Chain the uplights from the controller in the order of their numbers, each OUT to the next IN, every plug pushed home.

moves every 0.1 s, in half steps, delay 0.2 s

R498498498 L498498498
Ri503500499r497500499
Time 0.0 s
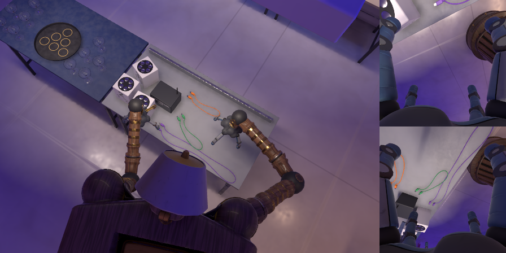C569 R574929408493600505422498438195t500390679i609500679m500609679r391500679e636853318 L441945425500600500598500480195t500610679i610500679m500390679r390500679e435907326

Ri513500494r487500494
Ri523500489r477500489
Ri526500486r474500486
Ri522500486r478500486
Ri515500488r485500488
hold
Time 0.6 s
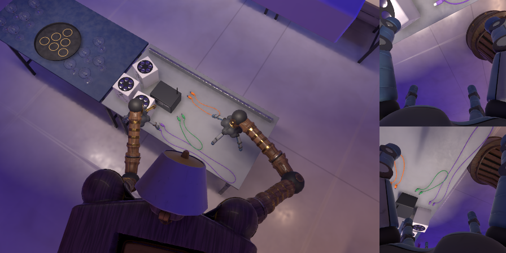C569 R574929408493600505422498438195t500390679i637500665m500609679r363500665e636853318 L441945425500600500598500480195t500610679i610500679m500390679r390500679e435907326

hold
hold
B501502500
B502507498
B504513496
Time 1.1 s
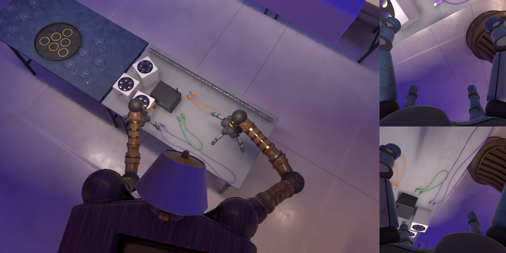C569 R574929408493600505422498438195t500390679i645500657m500609679r355500657e636853318 L441945425500600500598500480195t500610679i610500679m500390679r390500679e435907326

B507519495
B509526493
L494502501 B511533491
B513538490
B515543489
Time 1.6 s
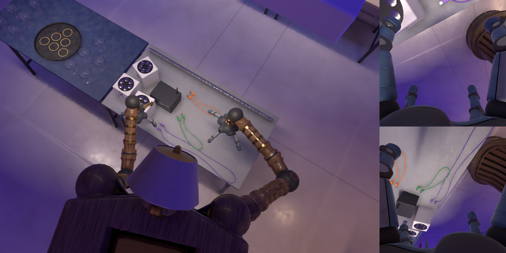C569 R566929413493600505420498440195t500390679i646500657m500609679r354500657e626853321 L434945433500600500597500477195t500610679i610500679m500390679r390500679e426907334

B516548487
B518552486
B520556485
B521560484
B522562483
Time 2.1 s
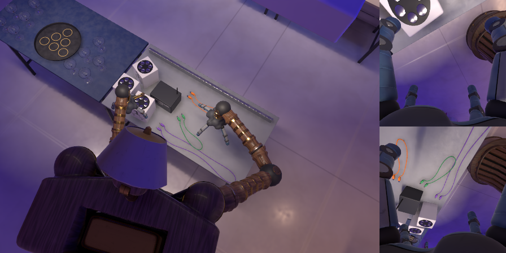C569 R549929423494600506417498444195t500390679i646500657m500609679r354500657e605853329 L418945450500600500596500473195t500610679i610500679m500390679r390500679e405907352

R496498499 B522564483
B523566483
B523567482
B524567482
B523567482
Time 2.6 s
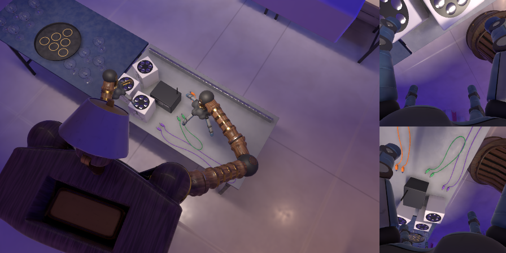C569 R527929439494600506414498450195t500390679i646500657m500609679r354500657e577853341 L398945475500600500594500466195t500610679i610500679m500390679r390500679e379907377

B523566482
B522564483
B522561484
B521559484
B519555485
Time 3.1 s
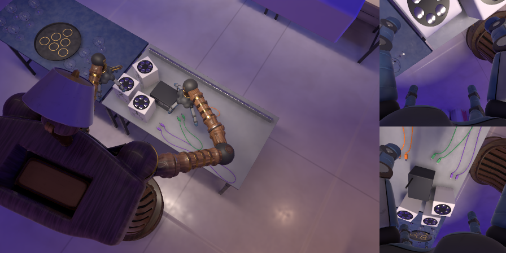C569 R507929456495600506410498456195t500390679i646500657m500609679r354500657e549853355 L380945500500600500592500460195t500610679i610500679m500390679r390500679e354907404

B517551486
B516547488
B515542489
B513536490
B510531492
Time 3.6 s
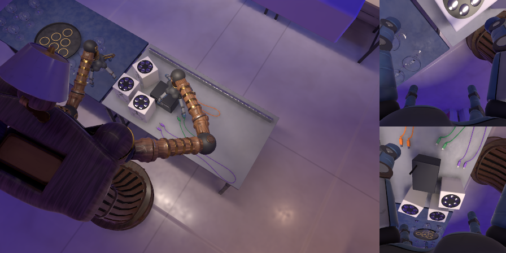C569 R491929470495600506408498460195t500390679i646500657m500609679r354500657e529853367 L367945521500600500589500455195t500610679i610500679m500390679r390500679e337907426

B508525493
B506518495
B504511497
B502505499
hold
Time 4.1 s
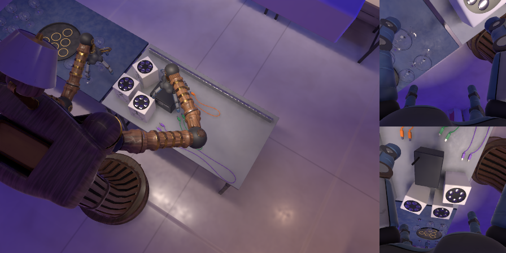C569 R485929477495600506407498462195t500390679i646500657m500609679r354500657e520853372 L362945530500600500588500453195t500610679i610500679m500390679r390500679e329907436

hold
hold
hold
hold
Rt500502500m500499500 L515488506500514500500t500498500i498500500m500502500r502500500
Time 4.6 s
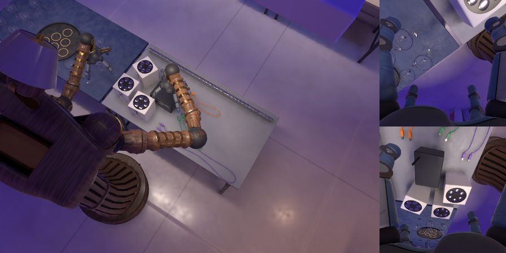C569 R486929476495600507407498463195t500390679i646500657m500609679r354500657e520853372 L363945530500600500588500453195t500610679i610500679m500390679r390500679e329907436

Rt500508500m500493500 L532476509500526500500t500493500i493500500m500507500r507500500
Rt500512500m500488500 L526474512502522500500t500488500i488500500m500512500r512500500e530490521
Rt500511500m500489500 L514484510502512500500t500489500i489500500m500511500r511500500e541492505
Rt500508500m500489500 L511490502500508500500t500492500i489500500m500511500r511500500e546492498
Rt500505500m500489500 L507496495500508500500t500495500i489500500m500511500r511500500e545492492
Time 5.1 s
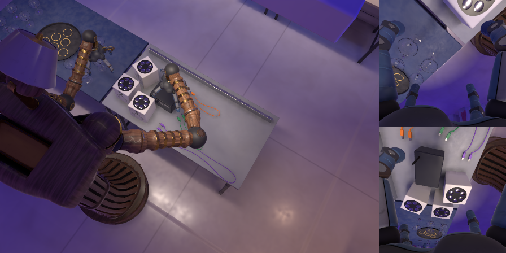C569 R485929477495600506407498462176t500402679i646500657m500598679r354500657e520853372 L368941533500600501580500440177t500598679i598500679m500402679r402500679e335906440

Rt500505500m500489500 L505498493500506500500t500495500i496500500m500504500r504500500e539494491
Rt500506500m500489500 L506496499500506500500t500494500i496500500m500504500r504500500e535492500
Rt500507500m500489500 L507492503500508500500t500499500i499500500m500501500r501500500e531490505
Rt500508500m500489500 L506494501500508500500t500496501i485500501m500515501r515500501e527490506
Rt500508500m500489500 L506494499500506500500t500501500i499500500m500501500r501500500e527492504
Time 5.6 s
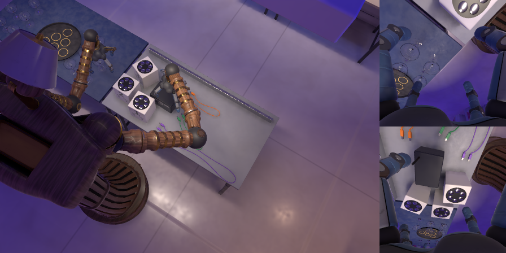C569 R486929477495600507407498462150t500412679i646500657m500582679r354500657e520853372 L371940533500600500576500435159t500590679i589500679m500411679r411500679e344904438

Rt500508500m500489500 L506492501500506502500t500498500i500500499m500500499r501500500e525492504
Rt500508500m500489500 L506492501500506500500t500498499i505500499m500495499r495500499e523492506
Rt500508500m500488500 L506494501500506500500e521492507
Rt500508500m500488500 L506494501500508500500e521492505
Rt500508500m500488500 L506492501500508500500e521490505
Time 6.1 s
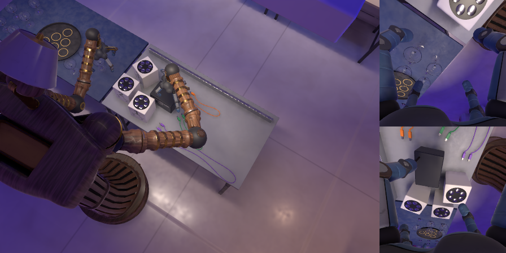C569 R486929477495600507407498462121t500425679i646500657m500565679r354500657e520853372 L373938533500600500572500430154t500587679i586500679m500414679r414500679e350903438

Rt500511500m500487500 L506492501500506500500e521490507
Rt500512500m500487500 L506494501500506500500e519492507
Rt500512500m500487500 L506494501500508500500e519492505
Rt500513500m500487500 L517484505500516500500e536484508
Rt500513500m500487500 L549464514500540500500e572464516
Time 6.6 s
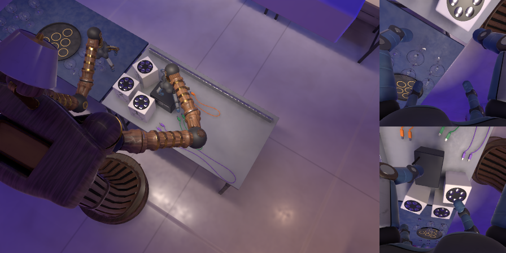C569 R486929477495600507407498462086t500441679i646500657m500547679r354500657e520853372 L376937534500600500566500425153t500587679i586500679m500414679r413500679e354901438

Rt500513499m500486499 L578448519500562500500e593448523
Rt500513499m500486499 L589440522500568502500e592442527
Rt500513500m500487500 L589440522500568502500e580442531
Rt500511500m500495500 L586440520502568500500e568442533
Rt500511500m500495499 L583440521502568500500e561440534
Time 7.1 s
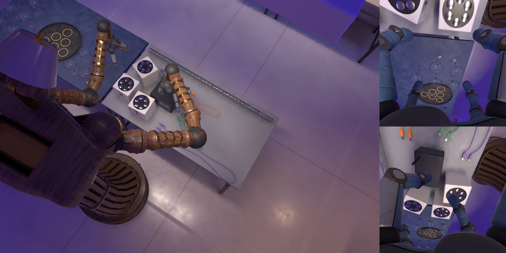C569 R486929477495600507407498462046t500462679i646500657m500527679r354500657e520853372 L396924540500600499518499402154t500587679i586500679m500413679r413500679e375889444

Rt500512500m500497499 L581440521500568500500e553440538
Rt500501499m500495498 L583440523500568498500e546440543
Rt500508495i497500503m500483492r503500503 L585440522502566498500e538440544
Rt500504500i501500500m500500501r499500500 L585442520502564498500e532438545
Rt500508497i498500502m500493496r502500502 L578446519502562498500e528438546
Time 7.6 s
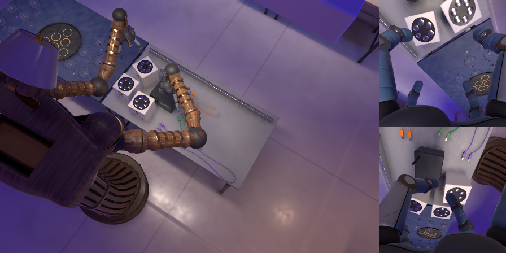C569 R485929477495600507407498462025t500473677i645500658m500518677r355500658e520853372 L420907547500600499454499411154t500587679i586500679m500413679r413500679e388873455

Rt500515492i493500506m500482488r507500506 L566452517502554498500
Rt500499502i501500499m500506503r499500499 L547462512502540498500
Rt500499501i501500500m500500501r499500500 L530476507502526498500
Rt500505498i496500503m500493496r504500503 L511488502500512498500
Rt500497503i502500498m500509504r498500498
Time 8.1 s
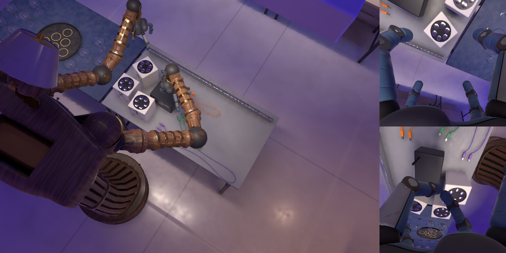C569 R486929477495600507407498462012t500482676i644500659m500513675r356500659e520853372 L437896552499600500420499441154t500587679i586500679m500413679r413500679e393861463

Ri503500497r497500497
Rt500492505i503500497r497500497
Ri503500497r497500497
Ri503500497r497500497
R495496497i507500494r493500494 L495498497
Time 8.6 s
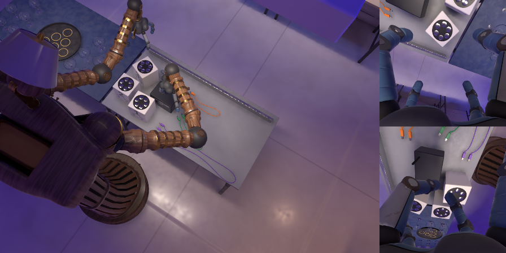C569 R486929477495600507407498462023t500479679i639500664m500521678r361500664e520853372 L437896552500600500419500442154t500587679i586500679m500413679r413500679e393860464

hold
hold
Ri505500496r495500496
hold
Ri502500498r498500498
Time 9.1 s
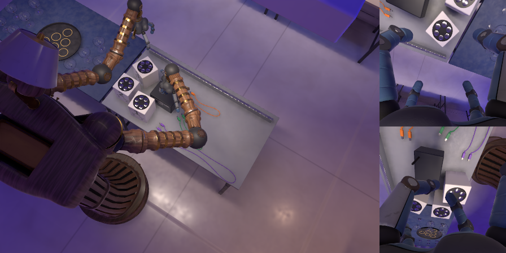C569 R485929476495600507407498462023t500478679i644500659m500522679r356500659e520853372 L437896552500600500419500442154t500587679i586500679m500413679r413500679e393860463

R496498499
R494498499500500502500
R490500500503498504500
R486502500503498504500
R480502501503498506500e501500504
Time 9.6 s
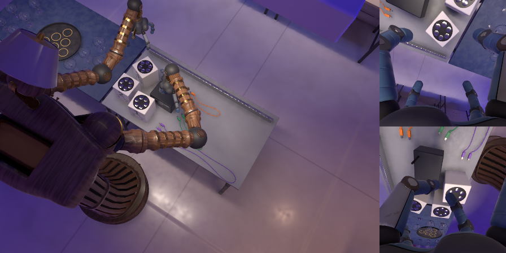C569 R485929476493600507408497462023t500478679i646500657m500522679r354500657e520853372 L437896552500600500419500441154t500587679i586500679m500413679r413500679e393860464

R476502502504498510500e502498502
R472502501506496511500e499502496
R470502501508496513500e499502494
R466500504509496515500e499504494
R462500504509496517500e497508492
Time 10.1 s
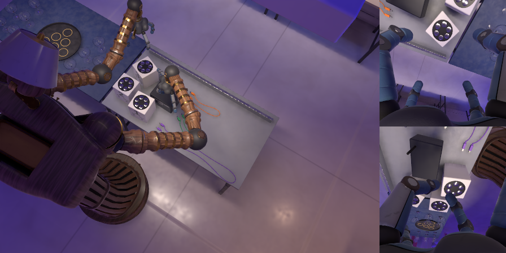C569 R478930477484598511409490459023t500478679i646500657m500522679r354500657e520854370 L437896552500600500419500441154t500587679i586500679m500413679r413500679e393860464

R458500503509496519500e496508490
R456498505511498518500e498506488
R453494508514498520500e498508486
R450490506514498524500e497510484
R451488508516498524500e497510482
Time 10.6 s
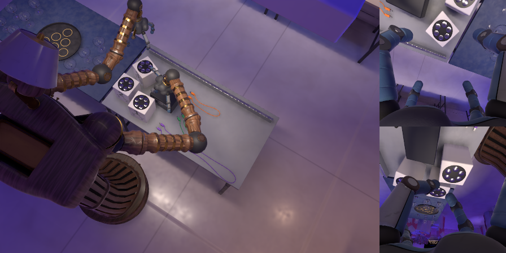C569 R467930479467592519413479455023t500478679i646500657m500522679r354500657e520855366 L437896552500600500419500441154t500587679i586500679m500413679r413500679e393860464

R451484510518500525500e495510483 L496498499
R451478512518502525500e495510481
R454474514521504527500e494512479
R456470516521506527500e494512479
R460466517521508527500e492514477
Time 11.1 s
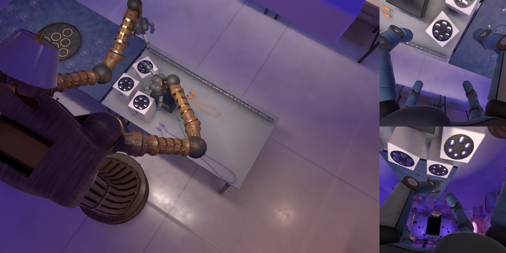C569 R453925483447578533420466451023t500478679i646500657m500522679r354500657e520857359 L437896552500600500419500441154t500587679i586500679m500413679r413500679e393860464

R465462518523510529500e492514475
R471460521525514528500e491514473
R479456522525516526500e489516473
R490454524523520527500e489516473
R498454525523524527500e487518472
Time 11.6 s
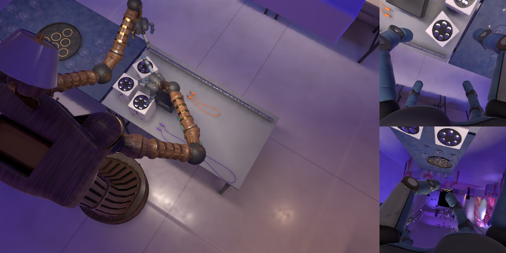C569 R444913489434553554424456451023t500478679i646500657m500522679r354500657e519860352 L437896552500600500419500441154t500587679i586500679m500413679r413500679e393860464

R508456523522526525500e485520470 L496498499
R520458523520530523500e485520470
R532462521518534521500e483522468
R543466517517536519500e480522467
R553474513515538518500e480522467
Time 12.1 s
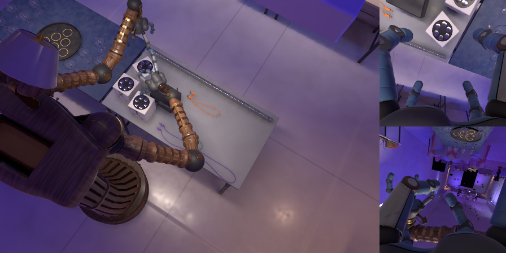C569 R449901497443527578424447463023t500478679i646500657m500522679r354500657e517862343 L437896552500600499419500441154t500587679i586500679m500413679r413500679e393860464

R562482510511542516500e479524469
R569490503508544513500e479522469
R578498495506544509500e479520469
R585508488501546506500e481516471
R590514479496546499500e483512472
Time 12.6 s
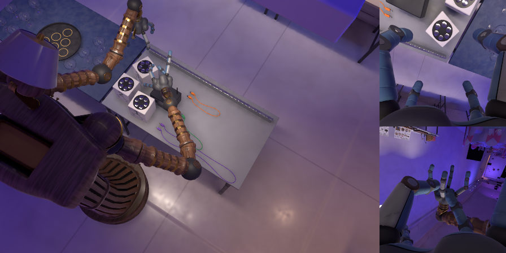C569 R470897500475513596422438488023t500478679i646500657m500522679r354500657e513866333 L437896552500600500419500441154t500587679i586500679m500413679r413500679e393860464

R592520468490546491500e487508474
R591522460486542486500e490504475
R582520458481536481500e495500481
R570516458478528475500e498496486
R558512458475522474500e500494488
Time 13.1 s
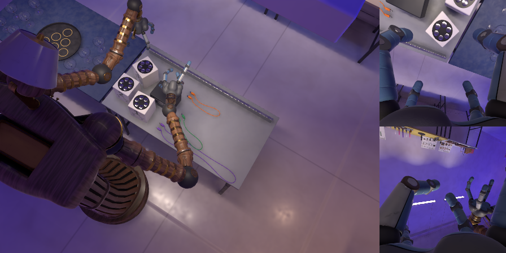C569 R497903492515522596419446525024t500478679i646500657m500522679r354500657e510867324 L437896552500600500419500441154t500587679i586500679m500413679r413500679e393860464

R552508459473516474500e501494492
R544506460471512474500e503494493
R538502463471508474500e503494495
R534500464471506474500e503494495
R533498464469502475500e504494497
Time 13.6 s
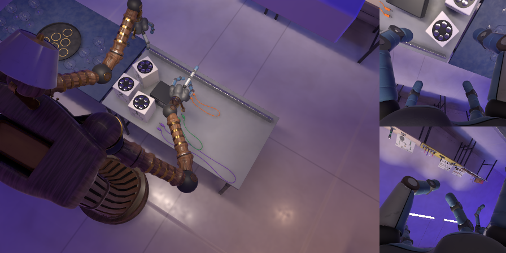C569 R513907481536538585414477546023t500478679i646500657m500522679r354500657e509865319 L437896552500600500419500441154t500587679i586500679m500413679r413500679e393860464

R527496465469500475500e502496498
R523496466470498477500e502496500
R521496466470496479500e502498500
R519494468470492479500e502498500
R515492469468492481500e502500502
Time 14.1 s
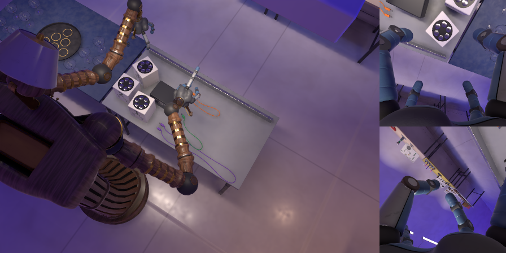C569 R522907471545551573412511547023t500478679i646500657m500522679r354500657e509864317 L437896552500600500419500441154t500587679i586500679m500413679r413500679e393860464

R513492469470490481500e500500502
R510492472471488483500e500500502
R510490472471488483500e503500504
R506490473471488485500e503500506
R506490473473486486500e501500504
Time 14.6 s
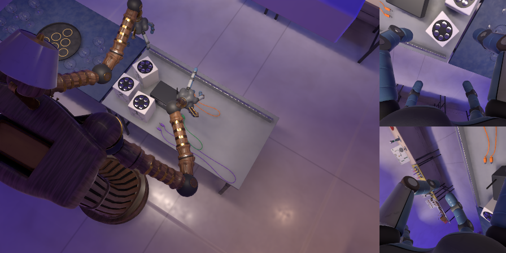C569 R527906462548561562413539530023t500478679i646500657m500522679r354500657e509864315 L437896552500600500419500441154t500587679i586500679m500413679r413500679e393860464

R504490473474486488500e501500504
R502490473474484488500e501502504
R500490476474484488500e503500506
R500490476476484490500e503500506
R496490476476484492500e503500504
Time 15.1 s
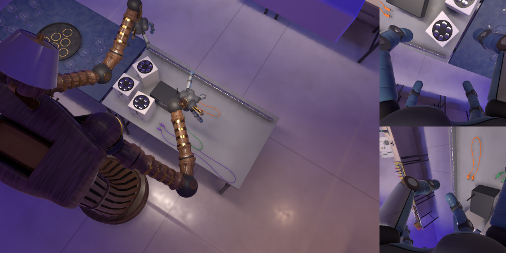C569 R529904455548570553416554505023t500478679i646500657m500522679r354500657e509863314 L437896552500600500419500441154t500587679i586500679m500413679r413500679e393860464

R496492476476484492500e501502504
R496492476479484493500e501500504
R494492477481484493500e502500502
R492490479481484493500e503500504
R493492481481484495500e503500506
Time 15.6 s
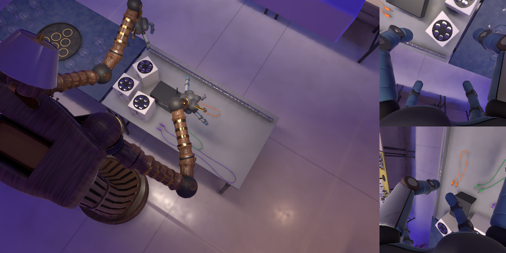C569 R528903448546576546422559479023t500478679i646500657m500522679r354500657e509863313 L437896552500600500419500441154t500587679i586500679m500413679r413500679e393860464

R493494481483484497500e501500504
R493492483485486496500e501502504
R493492483485486496500e503500506
R493494483486486498500e503500506
R493494485488488498500e503500504
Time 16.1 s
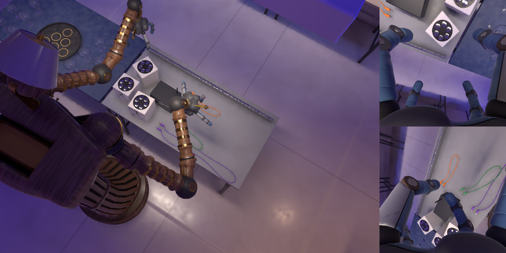C569 R527901443543581540430558459023t500478679i646500657m500522679r354500657e508863313 L437896552500600500419500441154t500587679i586500679m500413679r413500679e393860464

R492494487489490498500e503500506
R494494489491490497500e501500506
R494494491492492499500e503500506
R492496491494494499500e503500506
R493496493494494499500e503500504
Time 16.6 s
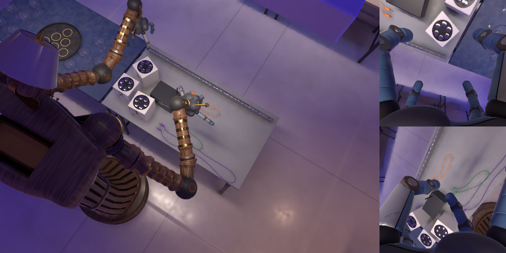C569 R527900439541584536436554446023t500478679i646500657m500522679r354500657e508863312 L437896552500600500419500441154t500587679i586500679m500413679r413500679e393860464

R495496493496494499500e501500504
R495496495498496498500e501500504
Re503500506
R498496498498500500500
R498498498
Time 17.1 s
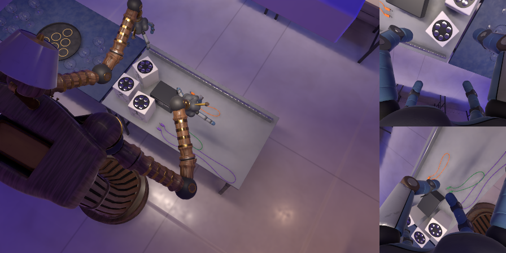C569 R526900438540585535439553442023t500478679i646500657m500522679r354500657e508863312 L437896552500600500419500441154t500587679i586500679m500413679r413500679e393860464

hold
hold
hold
R496500499 L496500499
R496506499e499512504 L496508499e502504502
R496516499e501522504 L496516499e502514502
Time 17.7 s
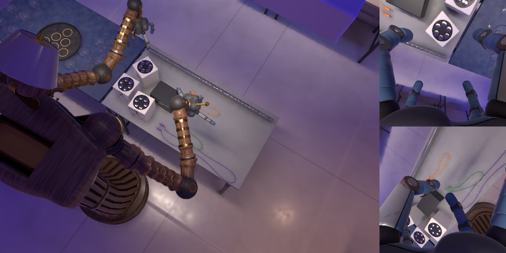C569 R526900438540585534439553441023t500478679i646500657m500522679r354500657e508863312 L437896552500600500419500442154t500587679i586500679m500413679r413500679e393860464

R498524498e503528504 L496524499e503522504
R498530500e503534504 L498530498e503528504
R496538501e501540504 L498538498e501534504
R496544499e500542502 L496546499e498538502
R496548499e498542500 L496550499e498540502
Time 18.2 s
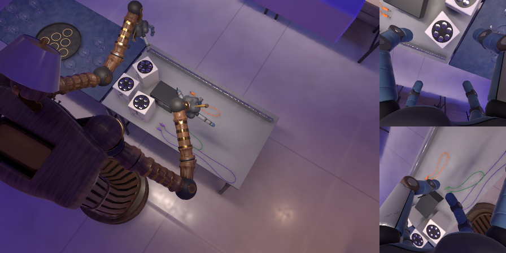C569 R526908438540585535439553441023t500478679i646500657m500522679r354500657e508871313 L437904552500600500419500442154t500587679i586500679m500413679r413500679e393868464

R496546499e498542502 L496546499e500538502
R496540499e501540504 L496540499e501536504
R496536499e503540504 L496536499e501534504
R496534499e503540504 L496534499e503534504
R498536500e503540504 L498536498e503534504
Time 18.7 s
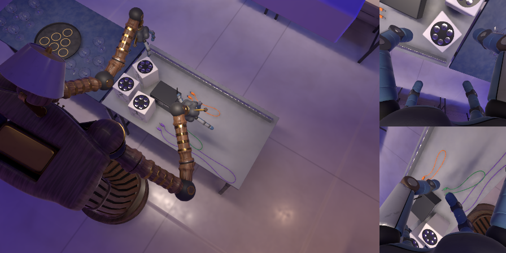C569 R526921438540585534439553441023t500478679i646500657m500522679r354500657e508883312 L437917552500600500419500441154t500587679i586500679m500413679r413500679e392880463

R498538500e503540504 L498540498e501536504
R496538499e503540504 L496538499e501536504
R496540499e501542504 L496540499e501536504
R496538499e501540504 L496538499e503534504
R496536499e503538504 L496536499e503534504
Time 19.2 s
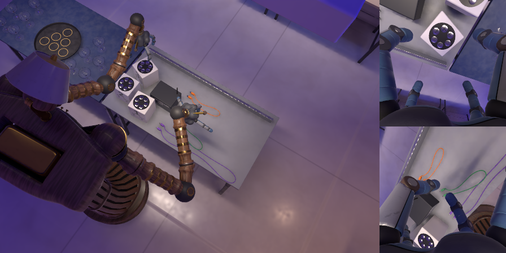C569 R526932438540585534439553441023t500478679i646500657m500522679r354500657e508894312 L437928552500600500419500441154t500587679i586500679m500413679r413500679e392891463

R498538498e503540504 L498538498e501536504
R498538500e503542504 L498540498e501536504
R498538500e501542504 L496540499e501536504
R496538499e501540504 L496538501e501534504
R496536499e503538504 L496536499e503534504
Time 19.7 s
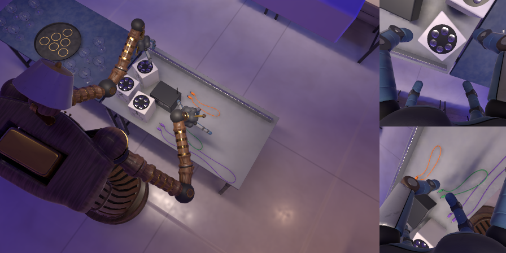C569 R526943438540585535439553441023t500478679i646500657m500522679r354500657e508906312 L437940552500600500419500441154t500587679i586500679m500413679r413500679e392903463

R496536499e503538504 L498536498e503536504
R498538498e503540504 L498538498e501536504
R498538498e501542504 L496540499e501536504
R498536500e501540504 L496538499e501536504
R496536501e503538504 L498536498e503534504
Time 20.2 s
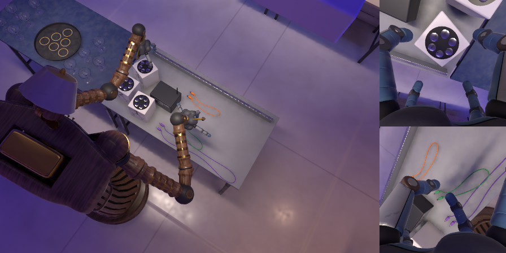C569 R526954438540585534439553441023t500478679i646500657m500522679r354500657e508917312 L437951552500600500419500441154t500587679i586500679m500413679r413500679e393914464

R496536499e503538504 L498536498e503534504
R496538499e500540502 L496538499e501536504
R498538498e500540502 L496538501e501536504
R498538498e503540504 L498538500e503536504
R498534500e503542504 L498536498e503536504
